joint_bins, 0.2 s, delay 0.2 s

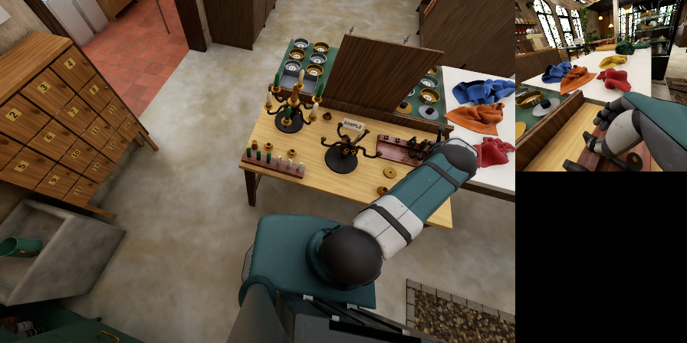R joints 44 81 53 -6 65, 668 -531 89, 72 7 -69, -1 -99 -11, 24, tips 15 27 125, 24 66 125, 7 66 125. Torso joints 736. Base. Camera 1 183 886, 43 8 -90, 17 -98 0

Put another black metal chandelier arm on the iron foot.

128 132 125 127 128 65 128 128 128 128 128 128 128 128 128 128 128 128 128
